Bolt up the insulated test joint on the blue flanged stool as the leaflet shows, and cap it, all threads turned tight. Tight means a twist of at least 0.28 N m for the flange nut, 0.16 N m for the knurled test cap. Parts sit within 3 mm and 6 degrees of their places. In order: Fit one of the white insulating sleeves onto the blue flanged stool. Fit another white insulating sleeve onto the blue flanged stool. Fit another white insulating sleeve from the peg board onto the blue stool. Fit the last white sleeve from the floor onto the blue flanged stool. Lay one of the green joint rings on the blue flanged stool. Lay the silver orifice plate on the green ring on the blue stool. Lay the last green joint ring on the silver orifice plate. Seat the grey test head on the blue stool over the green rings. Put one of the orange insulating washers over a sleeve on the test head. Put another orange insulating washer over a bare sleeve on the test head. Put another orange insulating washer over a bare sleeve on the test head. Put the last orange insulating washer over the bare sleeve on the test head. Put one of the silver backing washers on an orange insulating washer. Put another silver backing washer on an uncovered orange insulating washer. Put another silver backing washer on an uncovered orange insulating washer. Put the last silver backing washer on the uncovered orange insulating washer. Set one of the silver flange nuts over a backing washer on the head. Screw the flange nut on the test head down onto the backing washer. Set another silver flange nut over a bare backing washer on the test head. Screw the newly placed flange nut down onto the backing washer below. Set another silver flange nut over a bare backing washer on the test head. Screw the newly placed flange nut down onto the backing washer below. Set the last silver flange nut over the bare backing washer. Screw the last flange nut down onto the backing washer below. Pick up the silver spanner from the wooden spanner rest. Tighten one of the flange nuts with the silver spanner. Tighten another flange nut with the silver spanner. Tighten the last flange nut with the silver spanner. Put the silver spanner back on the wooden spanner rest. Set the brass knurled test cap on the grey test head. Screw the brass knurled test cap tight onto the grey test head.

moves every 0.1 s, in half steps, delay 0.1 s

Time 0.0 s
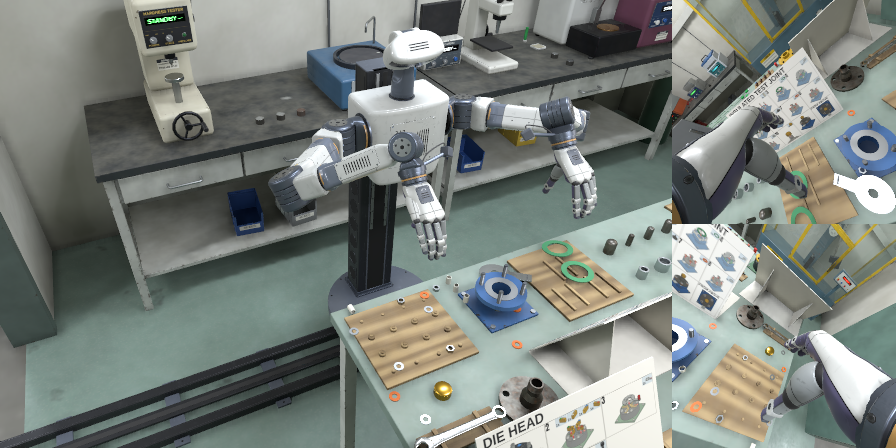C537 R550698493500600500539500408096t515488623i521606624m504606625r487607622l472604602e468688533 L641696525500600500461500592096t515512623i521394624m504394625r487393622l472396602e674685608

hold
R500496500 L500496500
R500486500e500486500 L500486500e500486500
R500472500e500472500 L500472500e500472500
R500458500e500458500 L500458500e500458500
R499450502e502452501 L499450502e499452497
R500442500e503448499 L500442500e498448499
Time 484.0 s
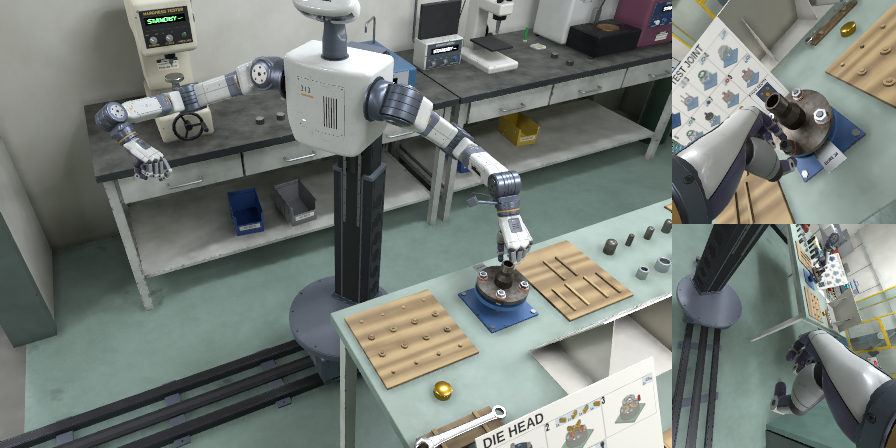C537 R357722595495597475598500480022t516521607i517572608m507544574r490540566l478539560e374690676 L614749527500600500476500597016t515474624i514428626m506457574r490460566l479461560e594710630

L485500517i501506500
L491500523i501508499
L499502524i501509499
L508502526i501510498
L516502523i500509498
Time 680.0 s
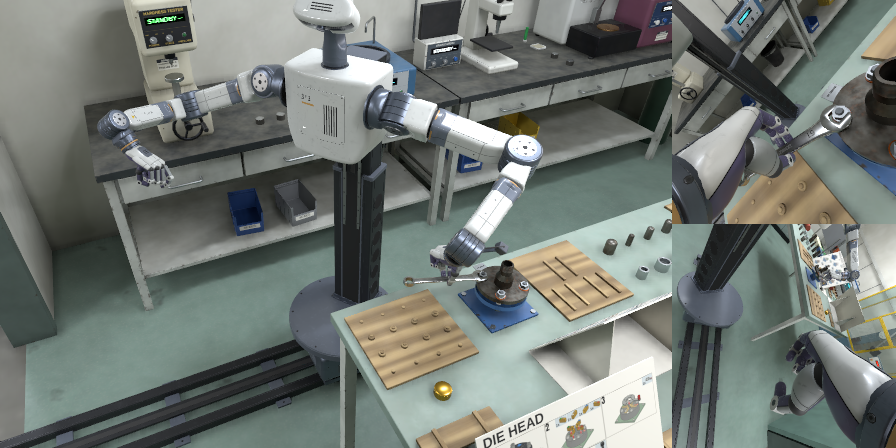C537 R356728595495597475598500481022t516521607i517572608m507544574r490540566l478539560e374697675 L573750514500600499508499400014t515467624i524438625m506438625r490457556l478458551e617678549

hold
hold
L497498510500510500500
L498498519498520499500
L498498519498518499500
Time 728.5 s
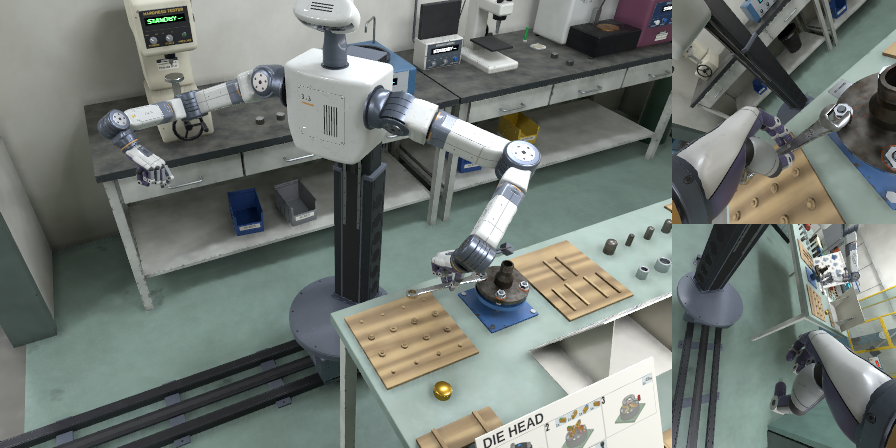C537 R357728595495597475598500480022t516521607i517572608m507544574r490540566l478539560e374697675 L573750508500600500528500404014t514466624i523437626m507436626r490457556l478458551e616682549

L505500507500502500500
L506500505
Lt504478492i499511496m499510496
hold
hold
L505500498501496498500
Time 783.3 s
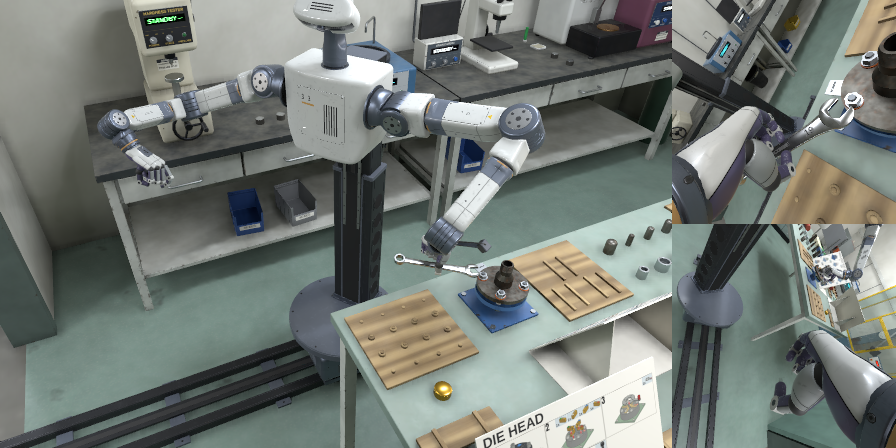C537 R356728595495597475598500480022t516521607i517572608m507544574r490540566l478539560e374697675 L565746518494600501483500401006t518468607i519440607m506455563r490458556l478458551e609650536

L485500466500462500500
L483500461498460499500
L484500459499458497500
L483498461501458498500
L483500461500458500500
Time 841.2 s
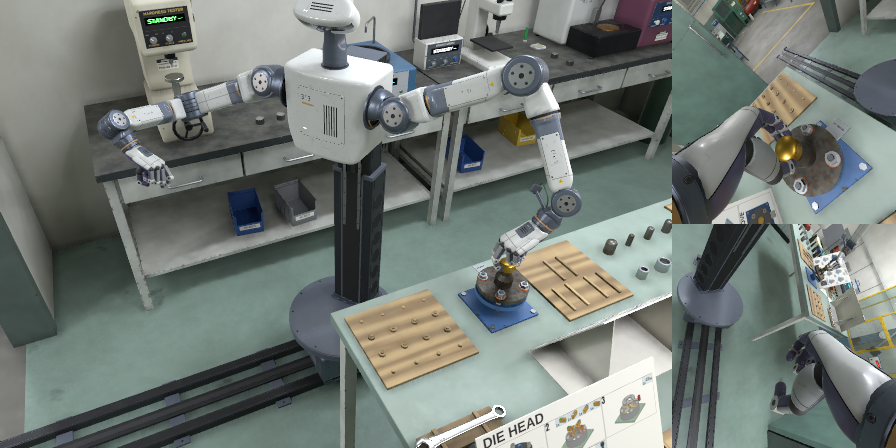C537 R357728595495597476598500480022t516521607i517572608m507544574r490540566l478539560e374697675 L611736512500600500600500505033t514477624i525430625m506429625r490458556l478458551e612626555

hold
hold
Lt506464487i496519494m499518493r500499500
Lt502485497i498507499m500507498
Lt500501500i500499500m500499500r500501500
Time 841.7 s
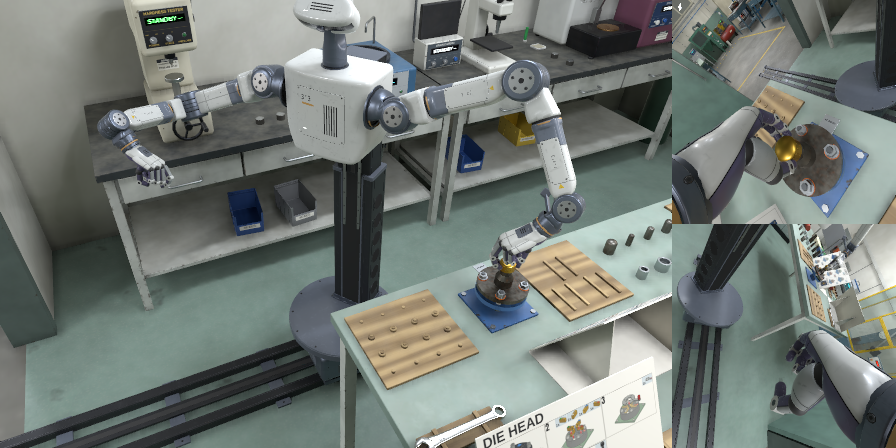C537 R357728595495597475598500481022t516521607i517572608m507544574r490540566l478539560e374697675 L610736512500600500600500497034t513478624i524429625m506429625r490457556l478458551e612627554

Lt501503500i501497500m501497500r500501500
Lt501504500i501495500m500496500
Lt502508500i500491500m500491500r500502502l500501501
Lt501506500i499495500r500501506l501502505
Lt501502500m500498500r500501506l500502504
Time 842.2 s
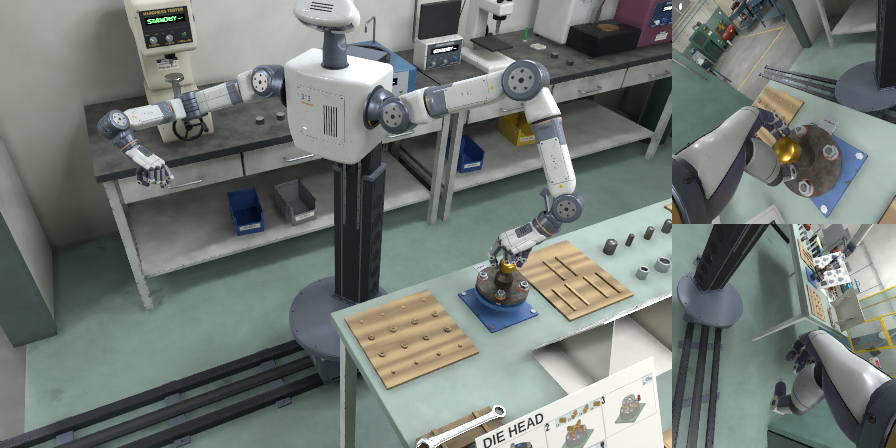C537 R357728595495597475598500481022t516521607i517572608m507544574r490540566l478539560e374697675 L610736512500600500600500497051t515486624i525421625m506420625r490460559l478459552e612627554

L501500498500496500500i499501500l501501506
L501500498500464500500t500498500r500500502
L500500500500424500500r500500502l501501504
L499498502500396500500r500500502l500500502
L499498502500390500500r500500502l500500501
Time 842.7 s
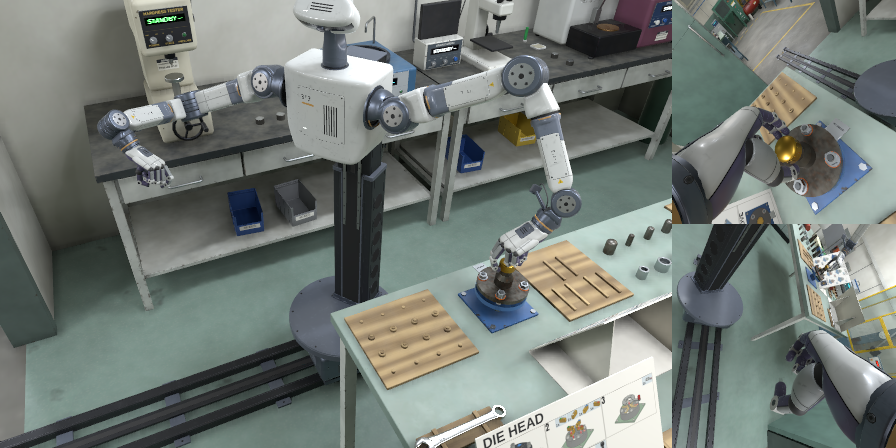C537 R357728595495597475598500481022t516521607i517572608m507544574r490540566l478539560e374697675 L610736512500600500592500538049t515485624i524421625m506421625r490460564l479461559e612623560

L500498500500390500500r500500502
L500500500500390500500
L502500501500398500500
L502500501498410499500
L499500502498420499500
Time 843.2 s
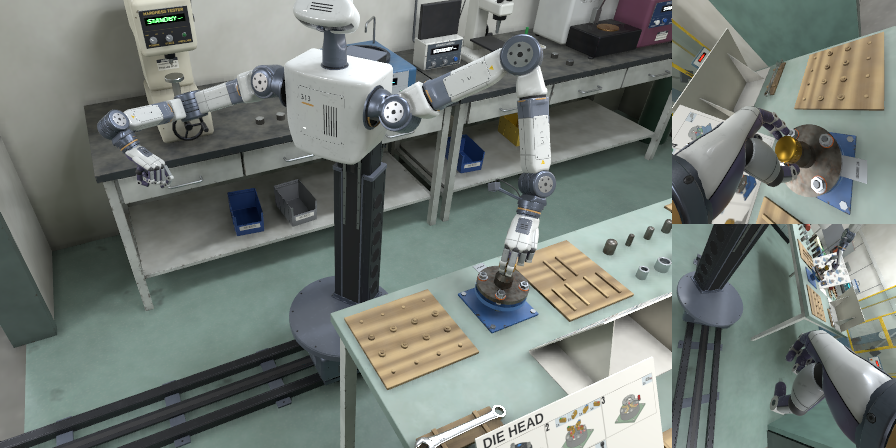C537 R356728595495597475598500480022t516521607i517572608m507544574r490540566l478539560e374697675 L611736512500600500530500595048t515485624i524421625m506421625r490460566l479461560e614620578

L496500503500422500500e541574622
L498500504502424501500e535582599
L503498499501420498500e527584568
L502500496501408498500
L500500496501396498500
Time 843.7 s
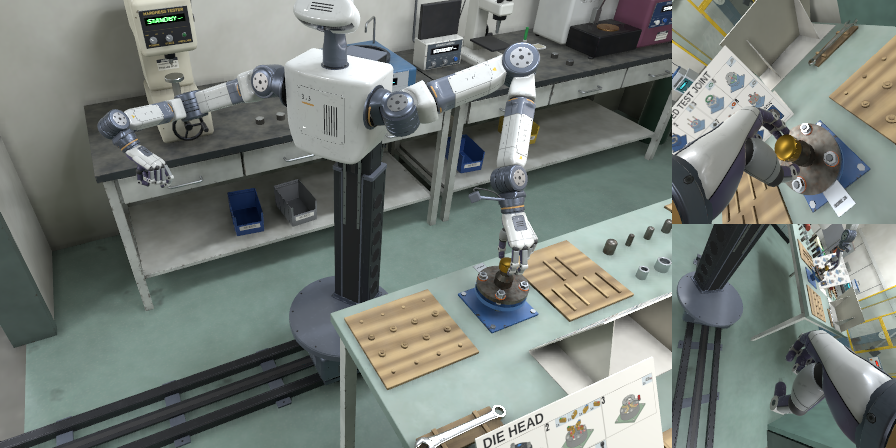C537 R357728595495597475598500480022t516521607i517572608m507544574r490540566l478539560e374697675 L610736512499600500462499592048t515485624i524421625m506421625r490460566l479461560e623640599

L501500498501392498500
L503500499501406498500t500495500i500505500m500505500
L501500498502444496500
Li500505500m500505500
Lt500496500i500505500m500505500
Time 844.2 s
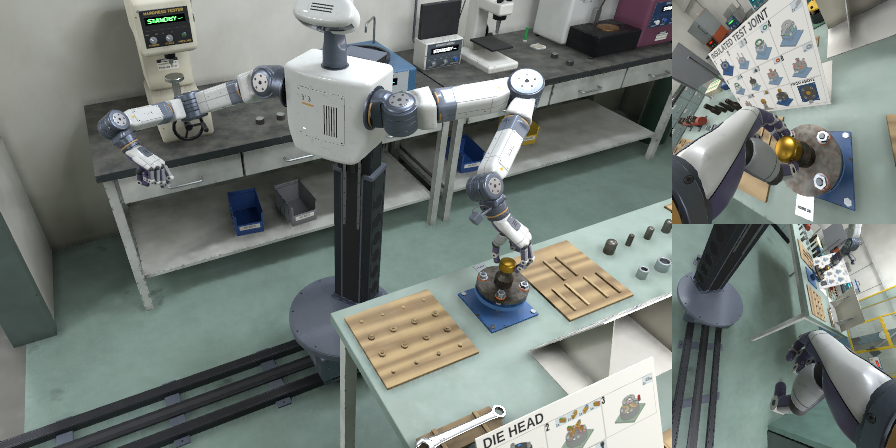C537 R357728595495597476598500481022t516521607i517572608m507544574r490540566l478539560e374697675 L610736512500600500415500553040t515481624i524426626m506426625r490460566l479461560e626651592

Li500505500m500505500
Li500503499m500502499
Lt502479495i498511497m500510496r500500498l500500498
Lt504463487i498519495m500517493r500500497
L499500502500516500500t505456481i497523493m499521491r500500497l501500497
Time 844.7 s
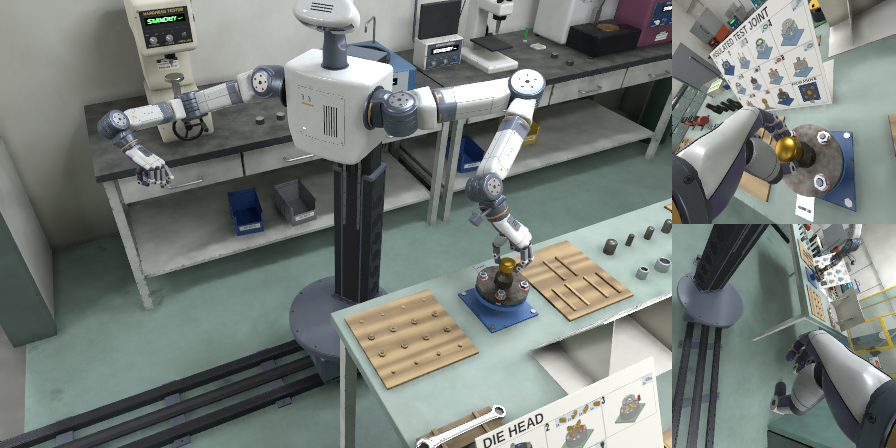C537 R357728595495597475598500481022t516521607i517572608m507544574r490540566l478539560e374697675 L610736512500600500415500553034t515478624i524429625m506429625r490460564l478461558e626651590

L500500500499554502500r500500497
L500500500499592502500t505457481i497525492m499522491r500500497l501499498
L502500501500610500500r500500497l501500498
L500500500500610500500i497525492r500500497l500500498
L500500500500600500500
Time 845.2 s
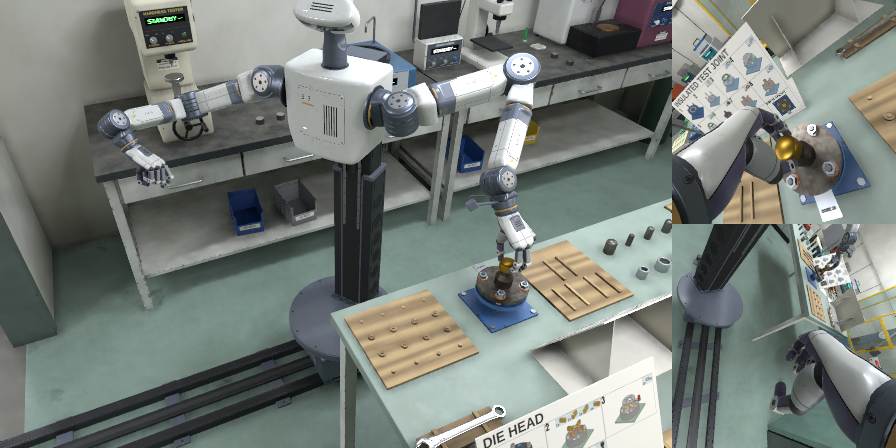C537 R357728595495597475598500480022t516521607i517572608m507544574r490540566l478539560e374697675 L611736512500600501468499595033t515477624i525429625m505429625r490460560l479460554e622638598

L500500500497590501500r500499497l500500498
L501498498497592501500
L499498497497602501500e461436373
L498500499500610500500t504457481r500499499l500499499
L497500501502612501500
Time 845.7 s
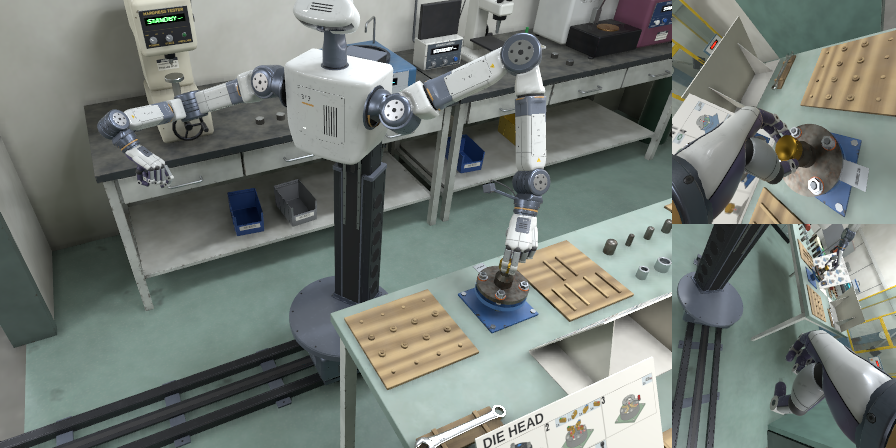C537 R357728595495597476598500481022t516521607i517572608m507544574r490540566l478539560e374697675 L611736512500600499548500587033t518477624i524429625m505430625r490459557l479460552e614620574

L496500503502588501500
L498500504501546503500t499457481m501520492r499499499l500499499
hold
hold
Lt494457480m501519492r500499499
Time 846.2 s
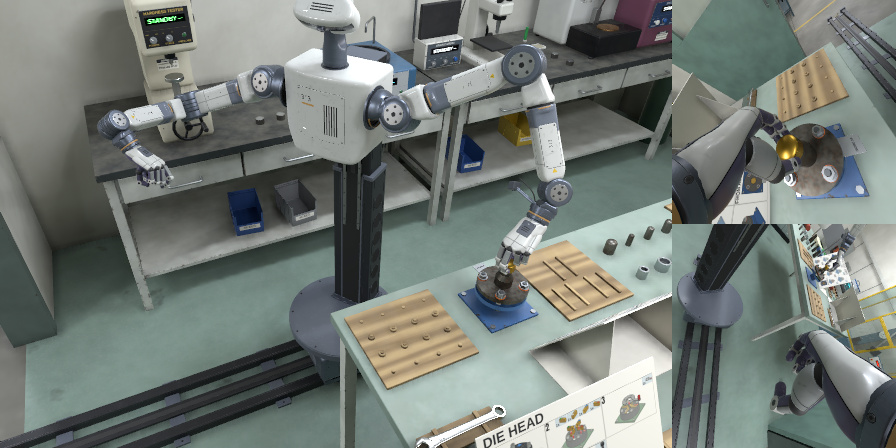C537 R357728595495597476598500480022t516521607i517572608m507544574r490540566l478539560e374697675 L611736511500600500578500563032t522477624i523428625m505431625r490458556l478458551e612621565

L495500506t497468489i499519495m501514495r500499500
Lt498490498i500506499m500504499r500500501
Lt500501500i500499500m500499500r500501500
Lt500503500i500497500m500497500
Lt499506500i500495500m500495500r500501500l500500501
Lt497511500i500490500m501490500r500501502
Lt495508500i500495500m502489499r500501506l501502505
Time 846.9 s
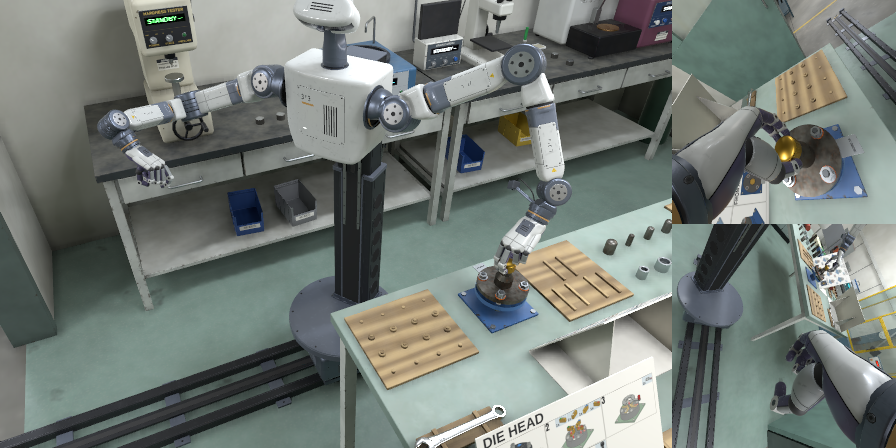C537 R356728595495597475598500481022t516521607i517572608m507544574r490540566l478539560e374697675 L610736512499600500578500562040t522481624i523424626m504427625r490459556l478458551e613621565

Lt495503500m502495500r500501505l501501503
Lm501500500l501502504
Lt498499500r500500502l501502503
Lt499499500r500500502
Lt499499500r500500502l500500502
Lr500500502
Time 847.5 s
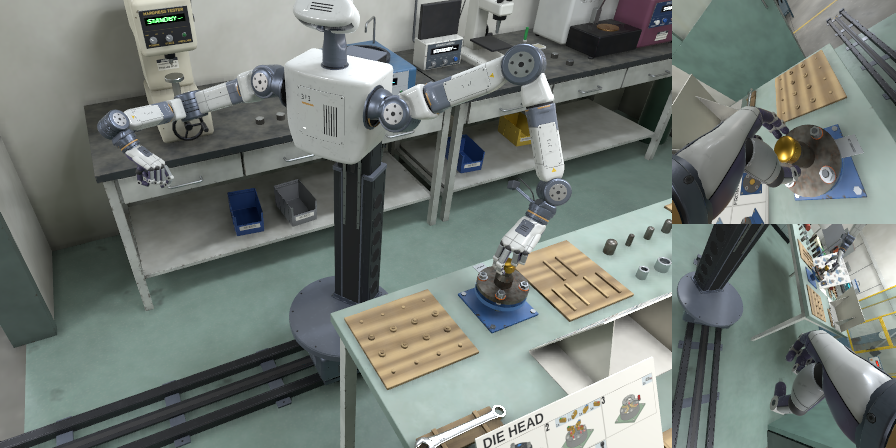C537 R356728595495597475598500481022t516521607i517572608m507544574r490540566l478539560e374697675 L610736512499600500578500562053t515487624i523419626m506419625r490460564l479461558e613621565

Lr500500502
Lr500500502l500500501
Lt500499500i500501500m500501500
Lt500495500i500505500m500505500
hold
Lt500495500i500505500m500505500
Lt500496500i500505500m500505500
Lt500496500i500506500m500505500
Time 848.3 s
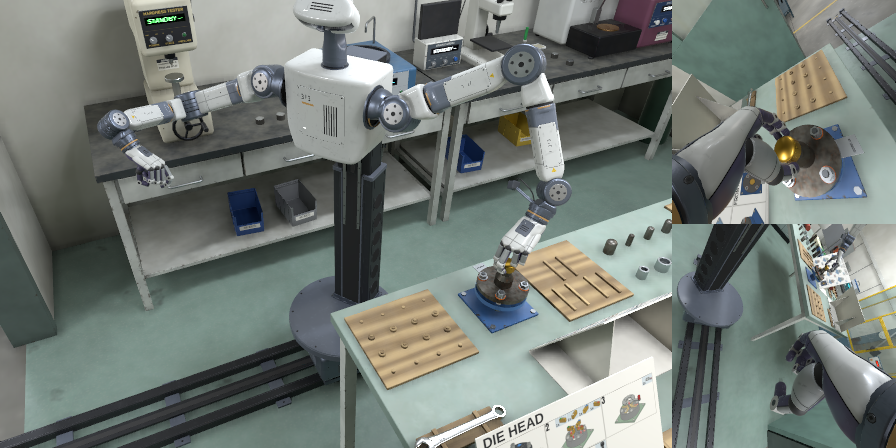C537 R357728595495597475598500481022t516521607i517572608m507544574r490540566l478539560e374697675 L610736512499600500578500562041t515482624i523425626m506425625r490460566l478461559e613621565

Lt500496500i500506500m500505500
Lt500499500i500502500m500501500
L502500501t501481496i499509498m500509497r500499498l500499499
Lt503464488i498517495m500516494r500500497l501500497
Lt505456481i498523492m499522491r500500497l501499497
Lr500500497
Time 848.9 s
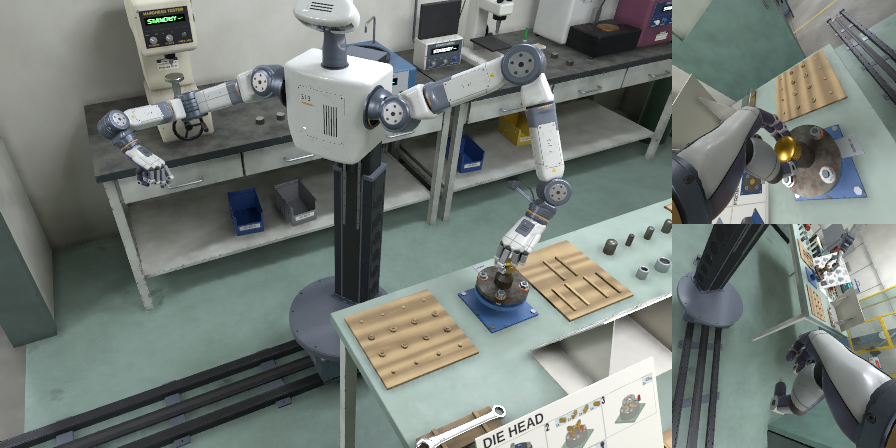C537 R357728595495597475598500481022t516521607i517572608m507544574r490540566l478539560e374697675 L610736512499600500578500562034t516477624i524429626m506428625r490460564l479461557e613621565

Lt504457480i497525491m500524490r500500497l501499498
Lr500500497l500500498
Lr500500497l500500498
hold
L500498500500504500500r500499497l500499498
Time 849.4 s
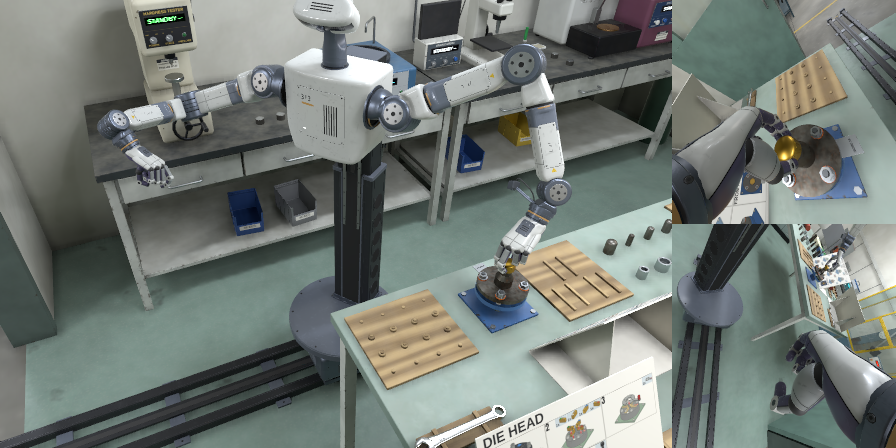C537 R357728595495597475598500481022t516521607i517572608m507544574r490540566l478539560e374697675 L611736512499600500578500562033t516477624i524429625m507428625r490460559l479460554e613621565

L500498500500516500500
L500500500500526500500
L499500502500520500500r499499499l500499498
L499498502500510500500
hold
